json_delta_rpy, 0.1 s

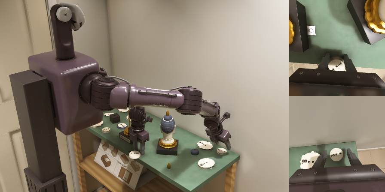R 677 -325 47, 50 0 -87, 0 -100 0, 60. L 377 -31 13, 0 0 -100, 1 -100 0, 42. Base. Camera -513 -1117 948, 60 69 -41, 75 -66 -3

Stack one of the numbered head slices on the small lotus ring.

{"left": {"grip": 0.67}}
